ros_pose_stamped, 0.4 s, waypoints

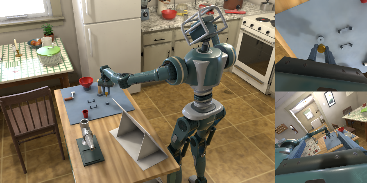R 386 -159 529, 24 97 -7, 93 -25 -28, 110. L 525 479 110, 1 1 -100, 63 78 1, 24. Base. Camera -1102 1150 1248, 73 -42 -54, -51 -86 0
right_pose: {position: {x: 0.3858, y: -0.1589, z: 0.5291}, orientation: {x: -0.633, y: -0.366, z: -0.471, w: 0.494}}
right_gripper: {position: 0.1100}
left_pose: {position: {x: 0.5249, y: 0.4786, z: 0.1099}, orientation: {x: 0.332, y: 0.943, z: 0.004, w: 0.003}}
left_gripper: {position: 0.0242}
base: {forward: 0.0000, left: 0.0000, turn_left: 0.000}

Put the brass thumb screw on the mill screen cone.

right_pose: {position: {x: 0.3859, y: -0.1590, z: 0.5290}, orientation: {x: -0.633, y: -0.366, z: -0.471, w: 0.494}}
left_pose: {position: {x: 0.5245, y: 0.4788, z: 0.2687}, orientation: {x: 0.332, y: 0.943, z: 0.002, w: 0.001}}
left_gripper: {position: 0.0000}
base: {forward: -0.0002, left: 0.0000, turn_left: 0.000}
